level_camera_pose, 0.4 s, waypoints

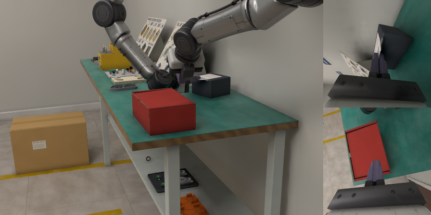R 51 229 1093, -14 74 66, 98 0 20, 0. L 126 317 1469, 82 7 57, -5 100 -4, 0. Base. Camera 395, -1 28 96, 100 3 0
R513557523486574566598500520000 L532579617582507557495600496000 B500500500

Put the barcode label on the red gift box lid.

R513557523486574566598500520001 L530575616582507557495600496000
